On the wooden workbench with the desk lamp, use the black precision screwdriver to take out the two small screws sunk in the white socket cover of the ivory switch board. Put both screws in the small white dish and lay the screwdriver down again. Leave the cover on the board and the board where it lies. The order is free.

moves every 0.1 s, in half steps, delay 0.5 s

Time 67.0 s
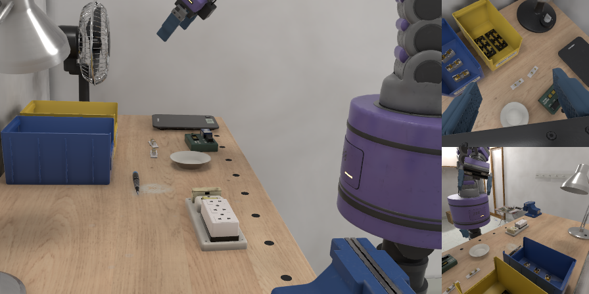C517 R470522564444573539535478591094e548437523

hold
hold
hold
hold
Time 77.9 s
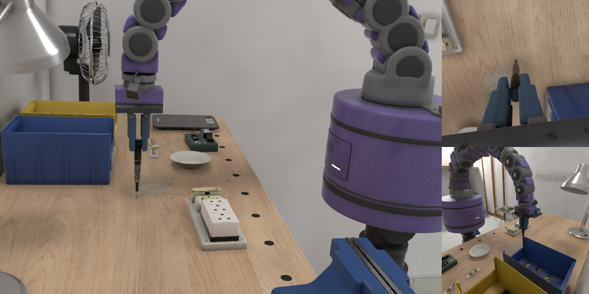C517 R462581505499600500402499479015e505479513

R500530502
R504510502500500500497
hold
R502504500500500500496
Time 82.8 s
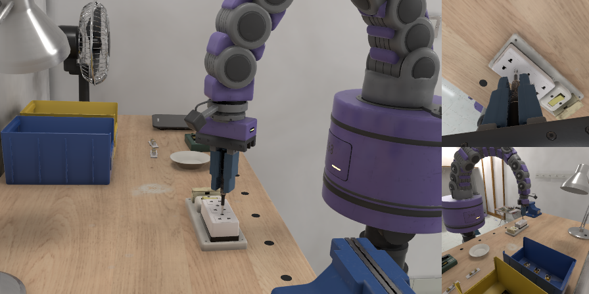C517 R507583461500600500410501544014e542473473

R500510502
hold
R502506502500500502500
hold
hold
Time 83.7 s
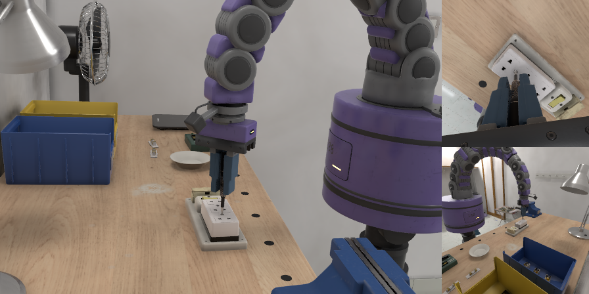C517 R507584461500600500410500544014e542474472

R502510502500444500500
R504510502500434500500
R504510502498428502500
R504510502498424500500
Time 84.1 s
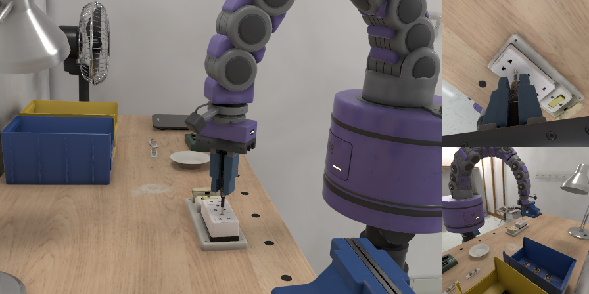C517 R507584461500600500409500542014e541474472

R504510504500420500500
R504510504500414500500
R504510506500402500500
R504510506500392500500
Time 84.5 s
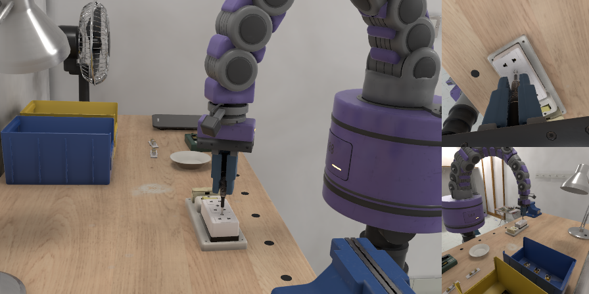C517 R507584461500600500400500501014e541473473

R506510508500386500500
R506510508500384500500
R504508508502384500500
R502508508502386500500
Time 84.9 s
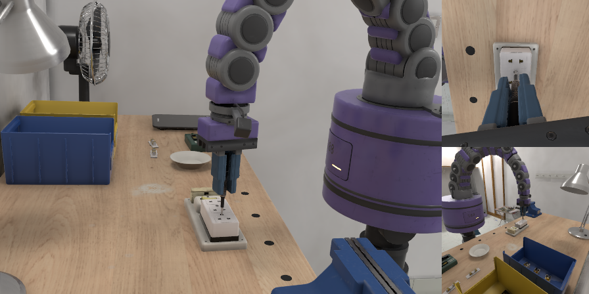C517 R507584461500600500417500444014e538472474

R502508508502386500500
R502506508502386500500
R500506508502386500500
R500506506502386500500
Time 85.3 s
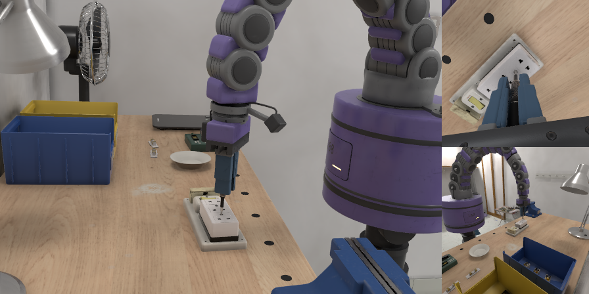C517 R508584461500600499486499401014e535470476

R500506506502386500500
R500506506502386500500
R500506506500386500500
R500506504500386500500
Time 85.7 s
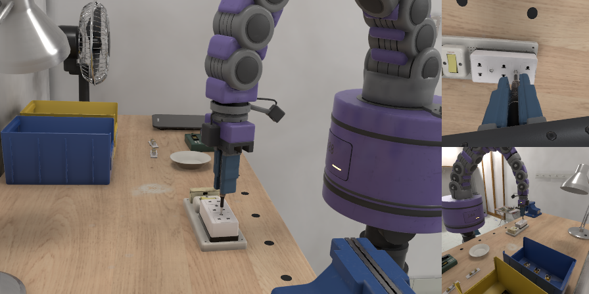C517 R507584462500600499564500423014e532469480

R500506504502386500500
R500506504502386502500
R500506502500384502500e492512504
R500506502502388500500
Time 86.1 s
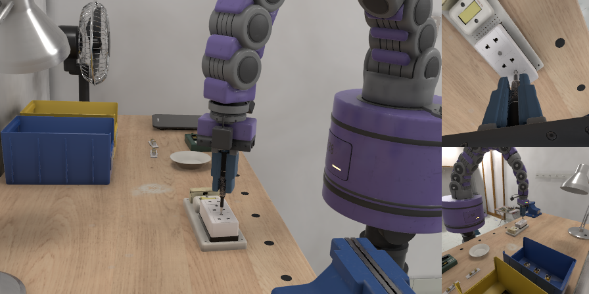C517 R507584462500600499600500497014e528469484

R500506502502400500500
R502504502500420502500
R502498504500452502500
R502490504502486500500
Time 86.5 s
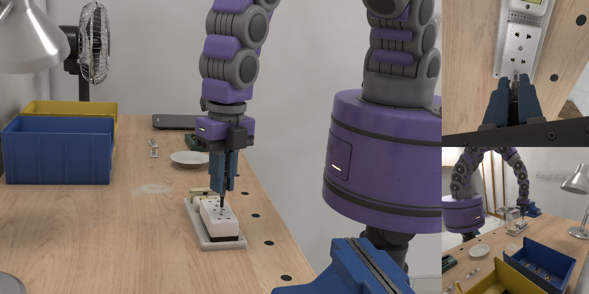C517 R506583462500600499569501572014e527470487

R502486504500528500500
R504488504500562500500
R504492506500586500500
R504494504500602500500
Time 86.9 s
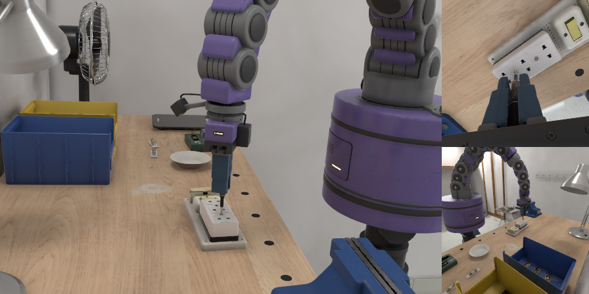C517 R506583462500600499510501599014e526471489

R506494502500610500500
R504496502500612500500
R504496504500610500500
R506496504500610500500
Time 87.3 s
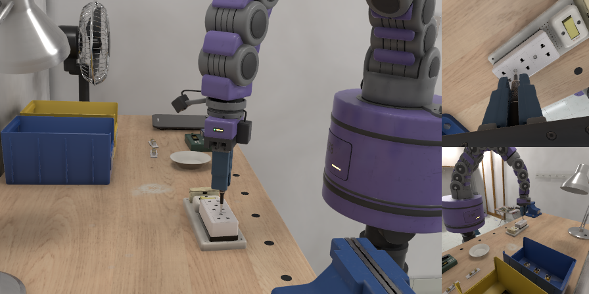C517 R506582462500600500537500593014e527469488

R506496502500610500500
R506498500500610500500
R504498500500610500500
R504496500500610500500
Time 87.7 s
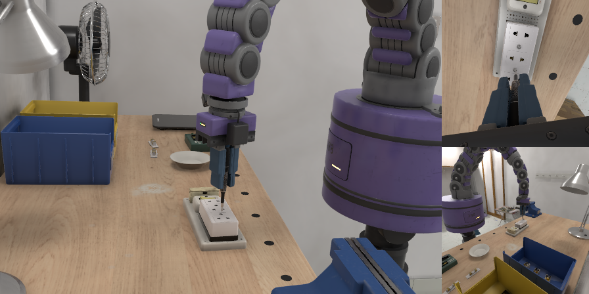C517 R507582463500600500593500536014e529468485

R504496498500612500500
R504496498500612500500
R504496498500610500500
R502496498498610500500
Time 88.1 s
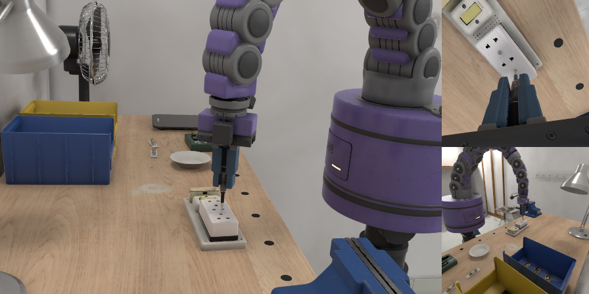C517 R507582463500600500590500456014e532467481

R500498498498610500500
R500496500500610500500
R500496500500610500500
R500496500500612500500
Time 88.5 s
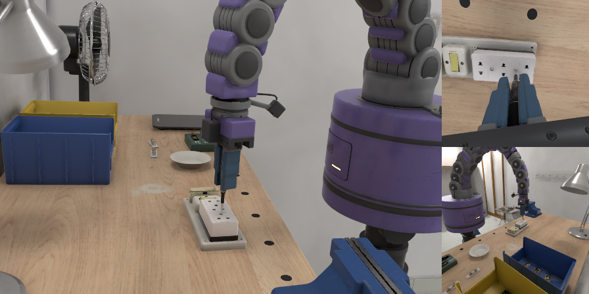C517 R508582462500600500528500404014e536468477

R500498500500612500500
R500498502500612500500
R498496502500610500500
R498496502500610500500
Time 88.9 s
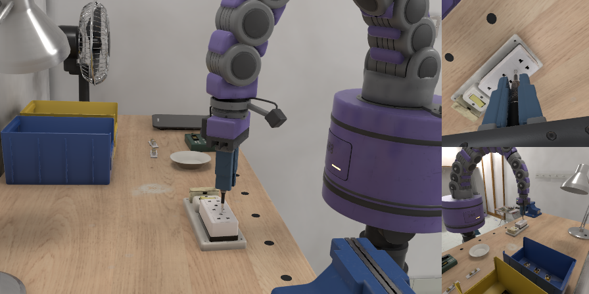C517 R508581461500600500448500414014e539470474

R498498504500610500500
R500500504500608500500
R500500504500596500500
R500500502500578500500
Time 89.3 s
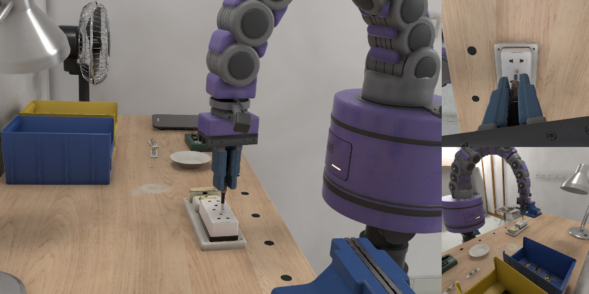C517 R507582461500600500402500481014e542472473

R500500502500546500500
R502498502
hold
hold
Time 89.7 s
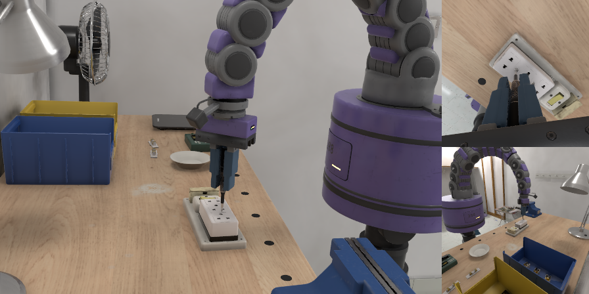C517 R506582461500600500418500557014e543474473

R500498504
R500502506
R500506504500502500500
R502510502
